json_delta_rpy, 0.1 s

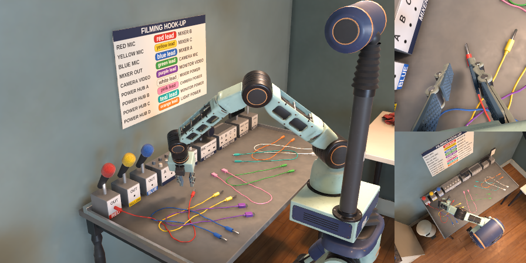R 555 161 84, 24 -44 -86, -88 -47 -1, 32. Base. Camera -361 1252 899, 57 -73 -39, -79 -61 -3

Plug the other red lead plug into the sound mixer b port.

{"arm": {"position": {"x": -1.6, "y": -4.4, "z": -6.0}, "rotation": {"roll": 0.1, "pitch": -0.1, "yaw": -1.1}}}
